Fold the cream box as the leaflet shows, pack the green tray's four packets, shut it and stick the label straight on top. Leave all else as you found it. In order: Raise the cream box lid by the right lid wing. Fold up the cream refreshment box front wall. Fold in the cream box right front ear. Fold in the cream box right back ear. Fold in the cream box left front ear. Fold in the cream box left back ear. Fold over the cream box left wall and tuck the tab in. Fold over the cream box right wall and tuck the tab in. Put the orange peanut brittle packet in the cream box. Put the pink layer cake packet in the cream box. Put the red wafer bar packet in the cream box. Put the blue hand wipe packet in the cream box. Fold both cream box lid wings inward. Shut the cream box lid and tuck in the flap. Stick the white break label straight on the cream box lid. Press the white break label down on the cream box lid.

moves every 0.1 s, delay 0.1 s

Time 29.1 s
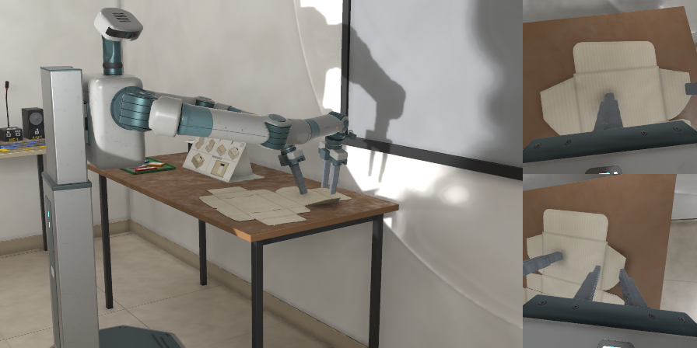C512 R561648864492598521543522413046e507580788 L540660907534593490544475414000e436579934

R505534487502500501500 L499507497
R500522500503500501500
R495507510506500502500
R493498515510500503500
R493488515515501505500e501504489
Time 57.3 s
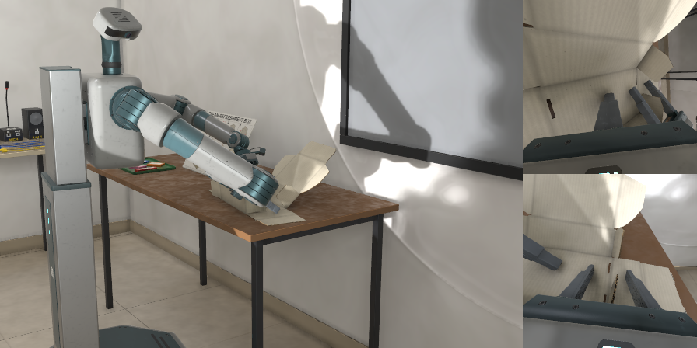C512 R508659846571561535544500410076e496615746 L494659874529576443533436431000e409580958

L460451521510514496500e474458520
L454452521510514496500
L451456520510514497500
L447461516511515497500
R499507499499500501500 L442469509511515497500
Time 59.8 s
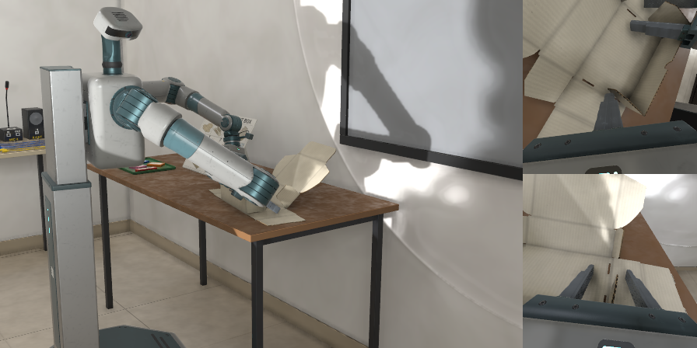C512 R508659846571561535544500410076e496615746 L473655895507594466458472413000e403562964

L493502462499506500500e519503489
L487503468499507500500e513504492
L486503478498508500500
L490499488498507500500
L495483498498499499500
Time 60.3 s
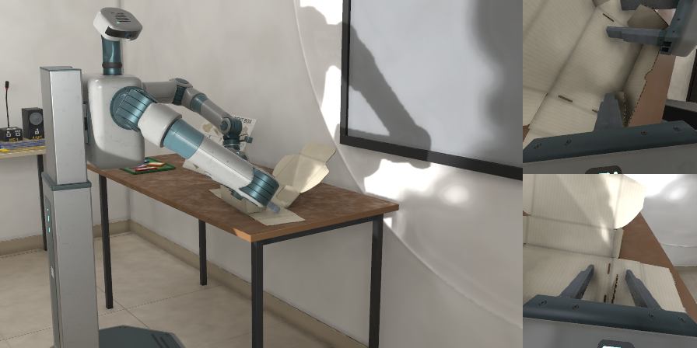C512 R508659846571561535544500410076e496615746 L470656881504594465451471418000e410563960

L499463505498489498500
L501448511499481497500e473470516
L503445516499477496500e471468515
L510455526499476496500e468475516
L516470538498476496500e467485515
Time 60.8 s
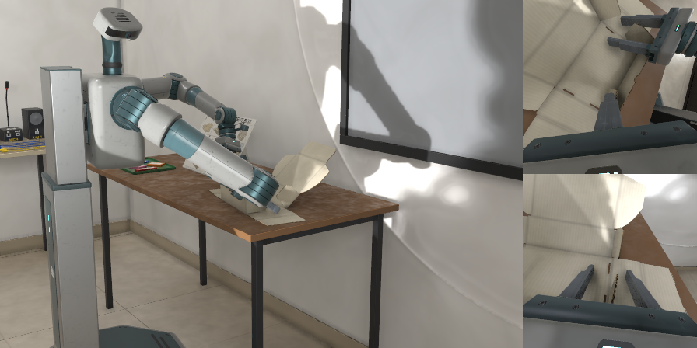C512 R508659846571561535544500410076e496615746 L470643883512593464462471412000e403556964

L521485548498476496500
L524494553498475496500
L526499555499475496500
L526501555499475496500
L528504554499476496500e485505506
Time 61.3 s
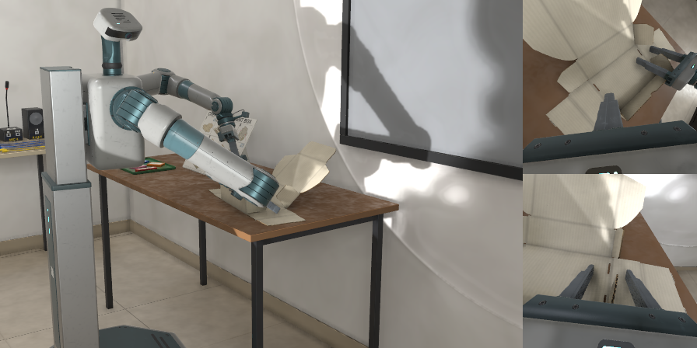C512 R508659846571561535544500410076e496616746 L478635901529591469492470405000e391553969

L530508552499476495500e492506503
L533513549499476495500
L535517547499475495500
L537519545499475495500
L536518542499476496500
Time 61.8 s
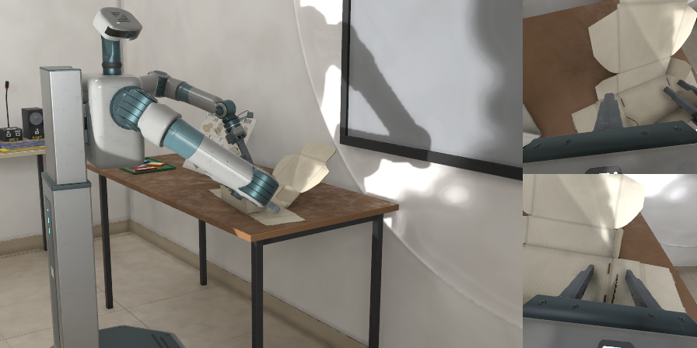C512 R508659846571561535544500410076e496615746 L490639922543588479522468408000e387556970

L526514529500483497500
L515507516
hold
hold
hold
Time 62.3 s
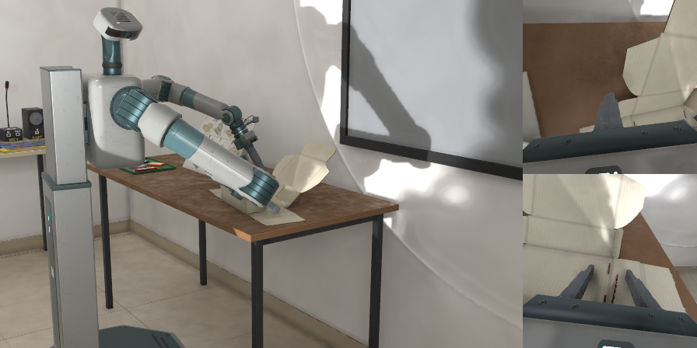C512 R508659846571561535544500410076e496615746 L500644933549586489540466415000e390561969

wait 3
L500500498
hold
L501500498
hold
hold
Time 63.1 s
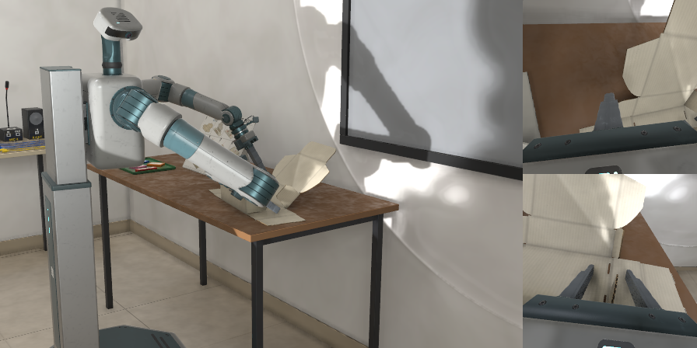C512 R508659846571561535544500410076e496615746 L500644933550586489540466415000e391561969

hold
L503518499e507508497
L505535498500501500500e514517494
L499543489501502503500e516517493
L489535478502502506500
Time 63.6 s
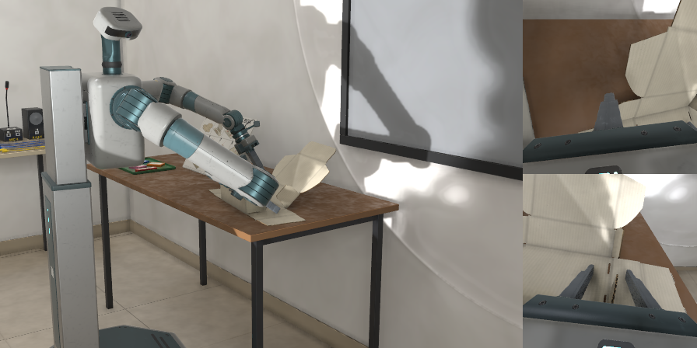C512 R508659846571561535544500410076e496615746 L501651933549586489540466415000e392562969

L479510470503502507500
L472487465502502507500
L470472461502502506500
L471466459501502506500
L481471458501501505500e513479494
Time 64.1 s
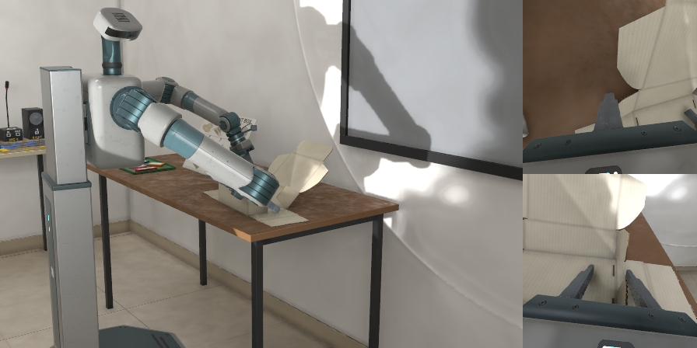C512 R508659847571561536545500411076e496615746 L492651922542590491540472413000e395562968

L493479458501501506500
L501485458502501506500
L506490457502502506500
L518500453502502507500
L529511453502502508500
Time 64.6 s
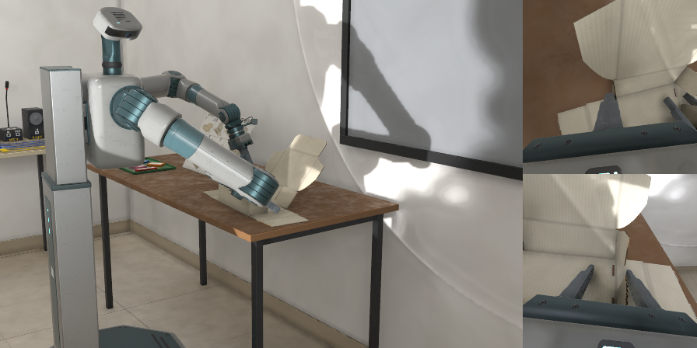C512 R508659846571561535544500410076e496615746 L490644906535593492541477412000e403555964

L535522462503501510500e562508457
L533527475503501510500e552512461
Re499499499 L523522489503501510500e538508468
L512513495503502510540
L505504487501502512540
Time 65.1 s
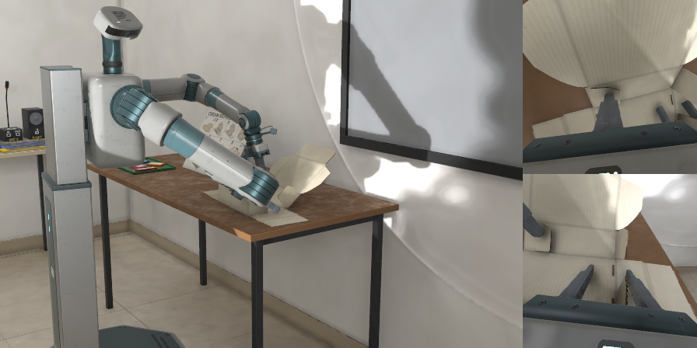C512 R508659846571561535544500410076e496615746 L502652894521598495542487410000e424558949

L503498477499501514540
L497496480497501515527
L489496490497501516500
L481497504496501516500
L477499513496501516494
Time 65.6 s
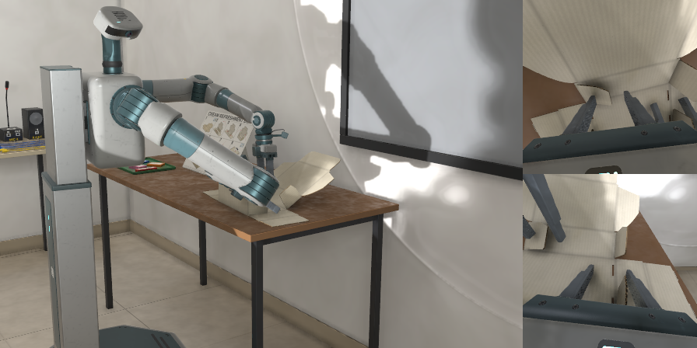C512 R508659846571561535544500410076e496615746 L501651889502600494542494410066e433558940

L477502520496501516500
L479505523497501516480
L482507525497501516500
L485507525497501515500
L491504518498500511500e506508493
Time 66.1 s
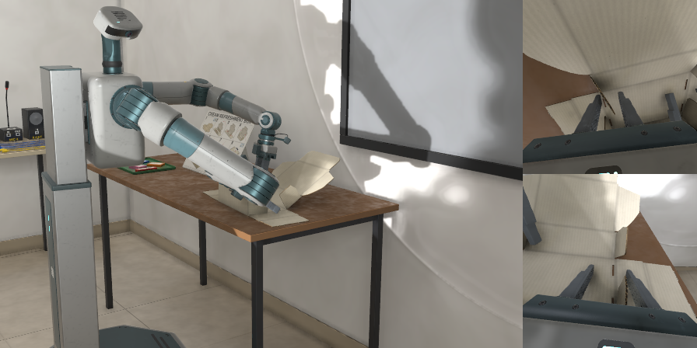C512 R508659846571561535544500410076e496615746 L493653897479597489542498409040e433562940

L495502510
L498500503500500503500
L499499501
hold
hold
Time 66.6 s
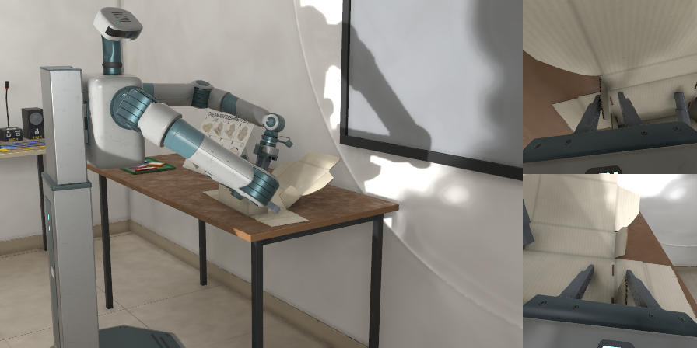C512 R508659846571561535544500410076e496615746 L491654901472595487542500409040e434564939

hold
L495499498498498504491
L490498496495496508482
L487498495494494512500
L486498494493493513500
L490498495495495510500
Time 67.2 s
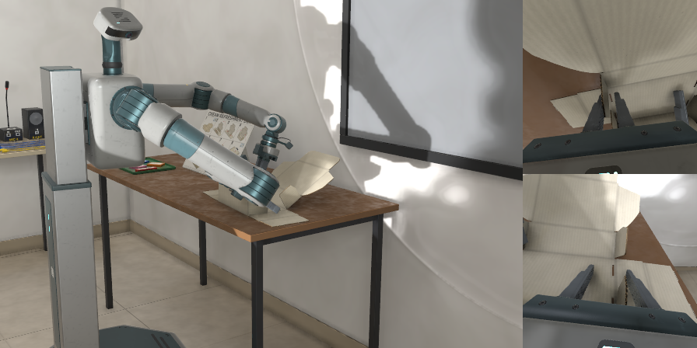C512 R508659846571561535544500410076e496615746 L489653900466592483545500411022e435566938

L494498497
hold
L499499499500499501478
hold
L500500500500500500500
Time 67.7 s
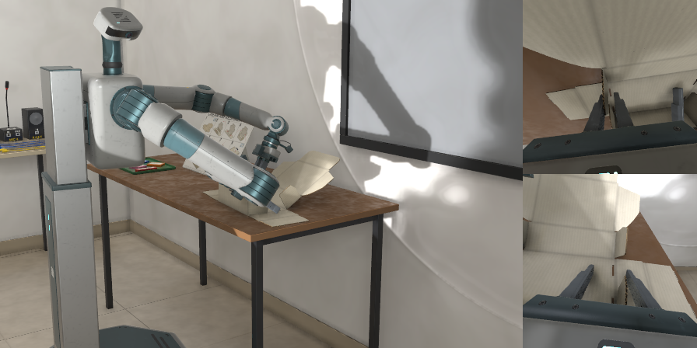C512 R508659846571561535544500410076e496615746 L486653899459588477549500413005e436568937

hold
R499506498
R499503498
R499499497
R499498493499497501500
R499499489500494500500
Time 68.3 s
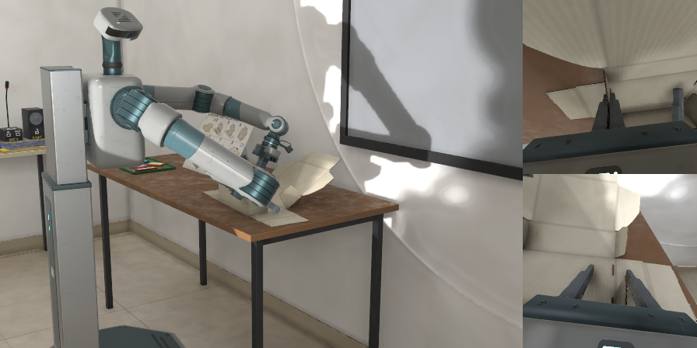C512 R508659846571561535545500410076e496615746 L486653899459588477549500413002e436568937

R499502489500494500500
R499506492 L498500499501500498500
R498507496 L496502499504500493500
L494503498508500486500
R498507499 L493504498511500481500e480480524
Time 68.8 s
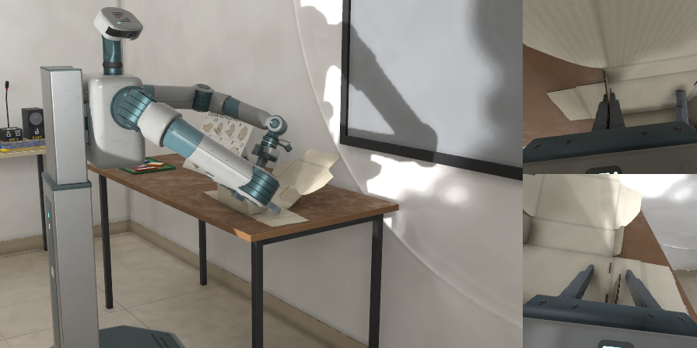C512 R508659843569561539550500413076e496613739 L486653899463590479549500413002e435567938

L493505498512500479500e479477523
L493506498512500479500
L494506498512500479500
L494506498512500479500
L494506498512500479500
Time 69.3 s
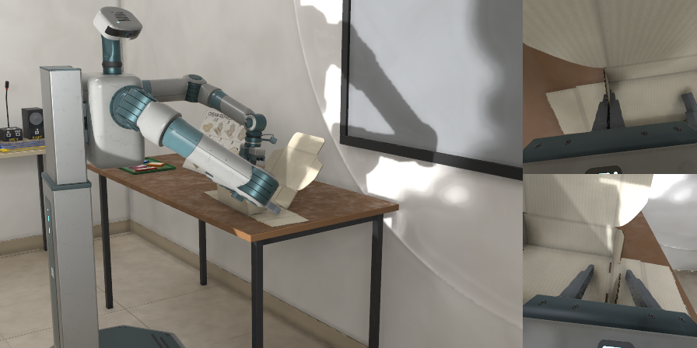C512 R508659843569560540550500413076e495613739 L484655898493600496549500413002e426559948

L495507498512500479500
R499507499499500501468 L495507498512500479500
R499505499 L496507498513500479500
R499504499 L496507498512500480500e502508499
L498504498508500486500
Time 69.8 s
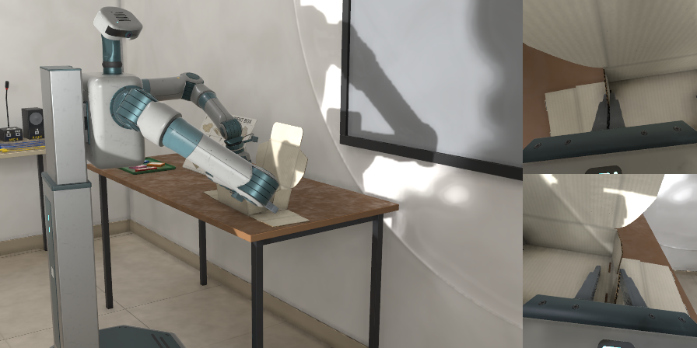C512 R508659843569560540550500413044e495613739 L482659897524596513550500413002e422557951

hold
hold
R499504500499501501460
R499504500499501501460
R499504500499500501460
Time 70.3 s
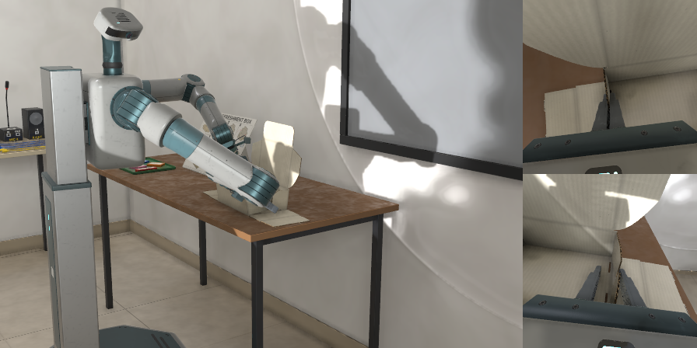C512 R508659843569561539549500413027e496613739 L482660897532593518550500413002e423559950

R498504501499500501488
hold
hold
L499499498500501499524
R498505500
R498507500 L499496497500501500500
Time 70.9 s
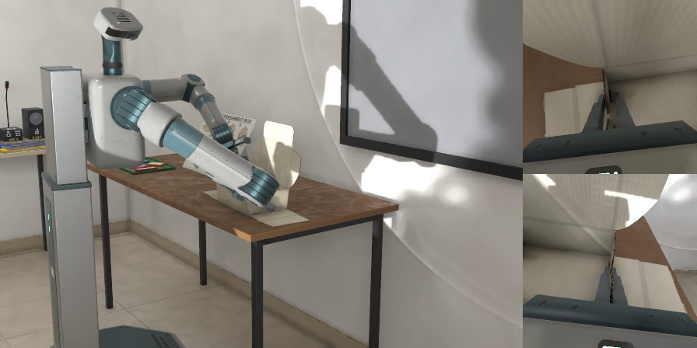C512 R508659843569561539549500413003e496613739 L482659896532593518550500413026e423559950

L499482488499501502500
L499464476497501505500
L496449471495500507500e508464490
L490443475494500508500e499459497
L480448494493500508500e483462509
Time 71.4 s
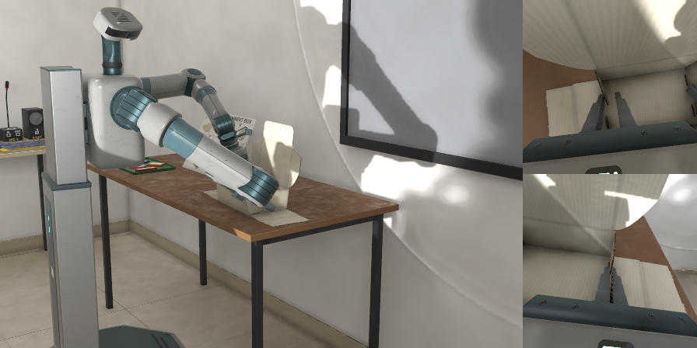C512 R508659843569561539550500413003e496613739 L482648890528595515549499413026e425553948

L472459515493500508507
L466475535493500508500
L464491547493500508514
L464504553493500508500
L465515553494501508514e445512533
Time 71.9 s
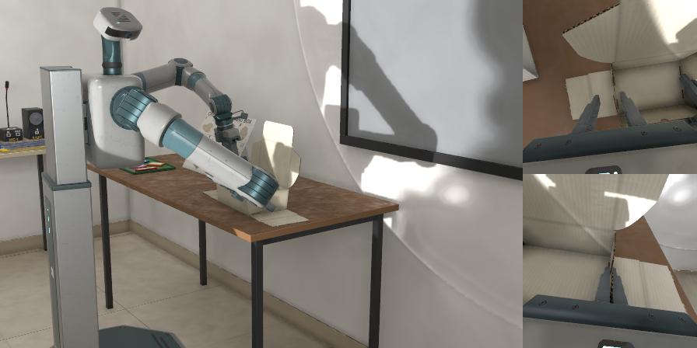C512 R508659843569560539550500413003e496614739 L470636899518598506549496413047e412542957

L468528549494501508500e452518527
L472539545494500508505e461523521
L475546542494500508500
L478547538494500507500
L484534527496500505500
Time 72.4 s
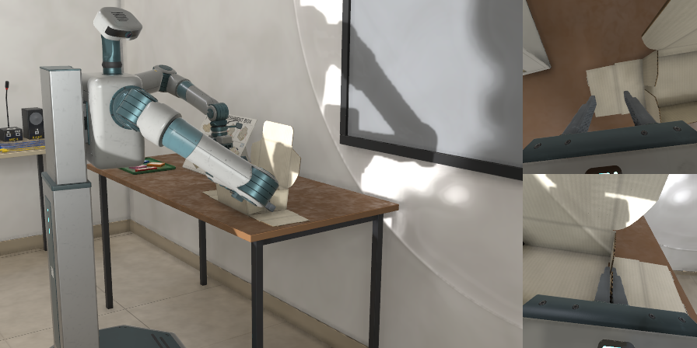C512 R508659843569560540550500413003e495613739 L458649918507600497549494413066e393550968

hold
L496507505
hold
hold
hold
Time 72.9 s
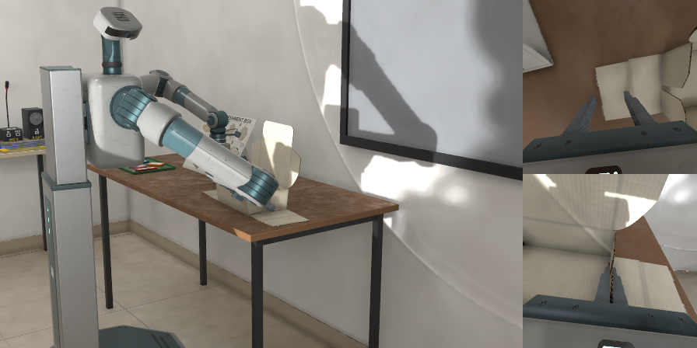C512 R508659843569560540550500413003e495613739 L455656923504600494549493413066e388555970

L500507498
L499514497500499500500
L500517496
L501515495
L504509493
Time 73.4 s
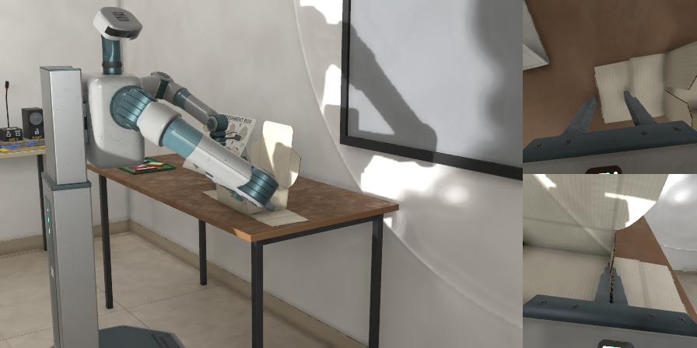C512 R508659843569560540550500413003e495614739 L455660923503600494550493414066e389557970

L505504490
L506502488
L507501487e512499495
L506500489
L505499491
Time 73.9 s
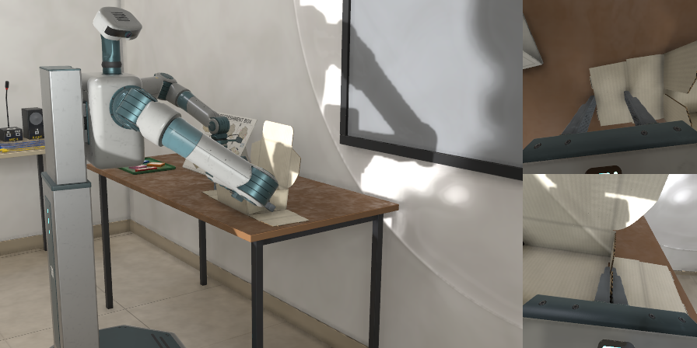C512 R508659843569560540550500413003e495613739 L456661920503600496550495414068e392558969

L504497491
L503495492
L503492492
L503489493
L504486492
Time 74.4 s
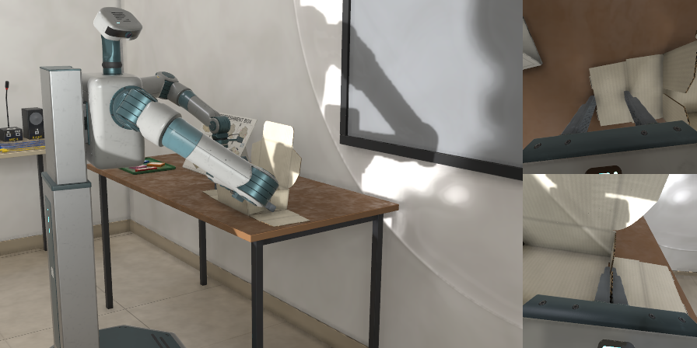C512 R508659842569560540550500413003e495613738 L457660920502600496550495414068e394557968

L505482490
L508474486495500497500
L511468480492500495500
L515465472489500494500
L517468468488501493500
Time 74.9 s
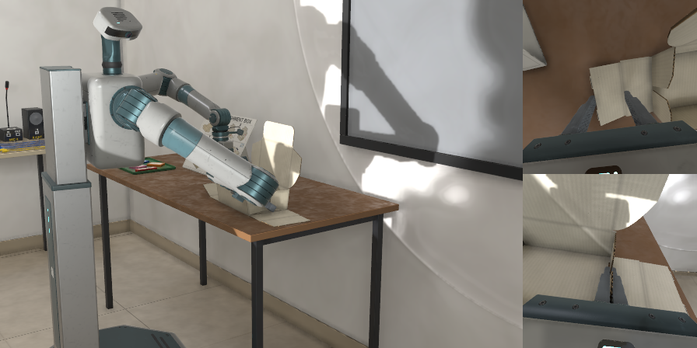C512 R509659842569560540550500413003e495613738 L458651917504600493551492414069e393554968

L508478483486501492500
L496492504485501491465e456510515
L486502522485500491500e442514518
L482505529487500492460e441515516
L482505530489500494466
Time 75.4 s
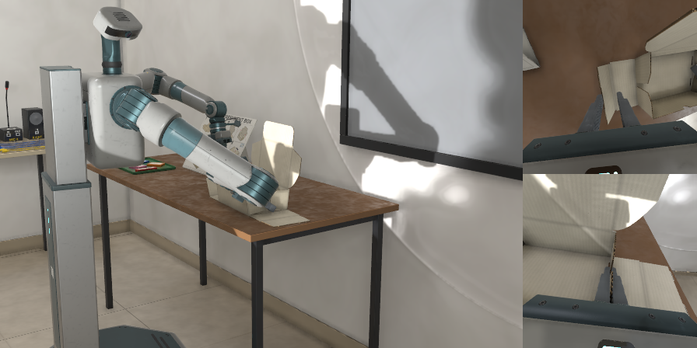C512 R508659842569560540550500413003e495613738 L459644917513597477548474416019e382553972

L482506530490500494500
L481513533489500493500
L479524534488499493500
L485535524490499494500
L493540512
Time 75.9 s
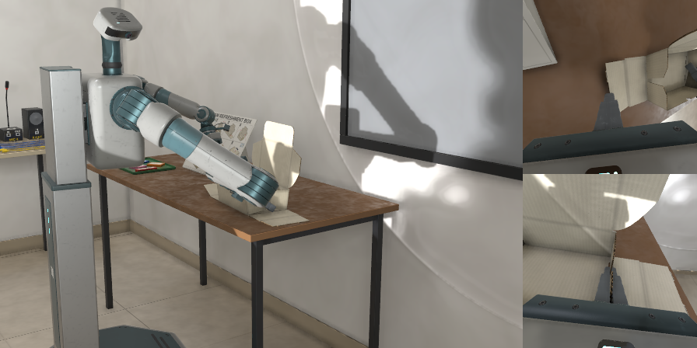C512 R508659843570560539549500413003e495614739 L451650929521590463545457422000e361560976

L499532502
hold
hold
hold
hold
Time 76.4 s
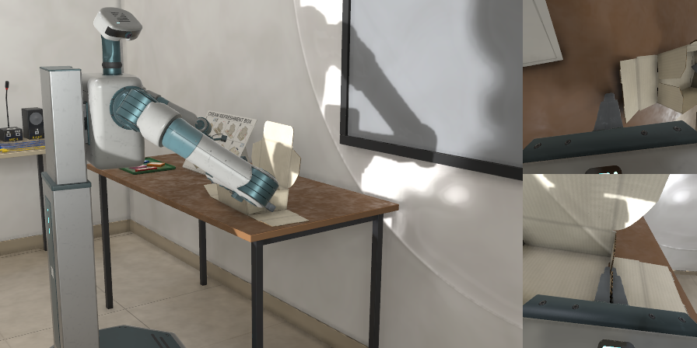C512 R508659843570560539549500413003e495614739 L450660931524588460545453424000e358566976

hold
L507499490500501500500e514498499
L514498482e521496499
Re502498503 L516494478
L515489479
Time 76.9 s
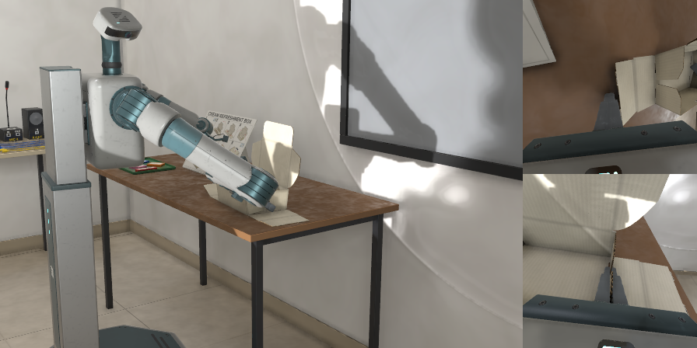C512 R508659843570560540549500413003e495614739 L453660928524588459544453423000e361566976

L516473478502499496500
L519460475504496493500
L521456473505495491500
L521460474505495491500
L520466474504495492500
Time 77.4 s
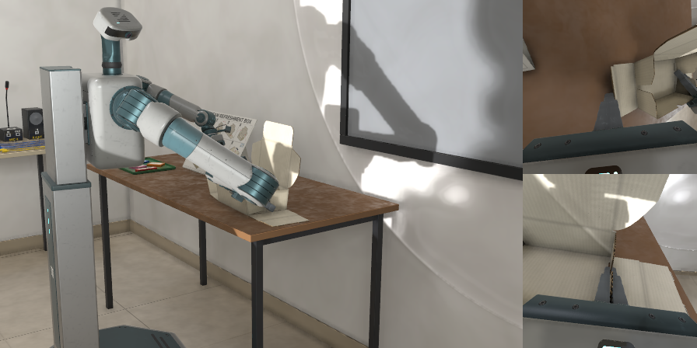C512 R508659843570560540549500413003e496613739 L460648919531588464544453423000e365561975

L520470475504495492500
L522470474506494490500
L525471473507493487500
L529474469508491485500
L532480465509490483510
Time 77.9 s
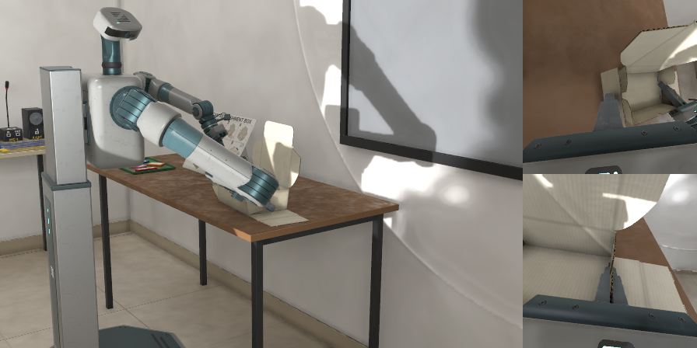C512 R508659843570560539549500413003e496614740 L468636909545586475544454423000e371557975

L533491463509489483500
L532501466509490482537e550529485
L527510474510490483500
L522515482511491485532
L518519487513491487500
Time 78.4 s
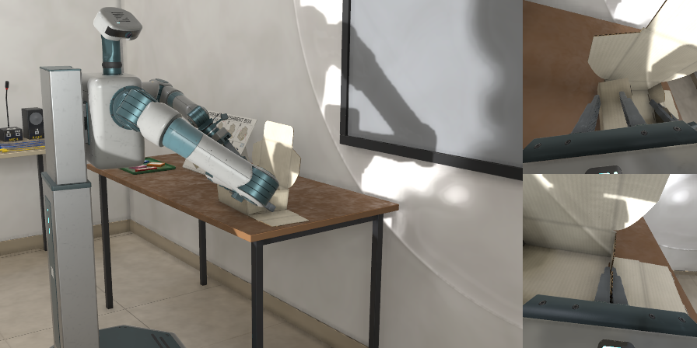C512 R508659843570560539549500413003e496613740 L480635897566575493544455422061e388564970

L516521491514492488500
L514522493516492489500
L513523496518493490494
L511525499520493491500e539536469
L507526502521494492487
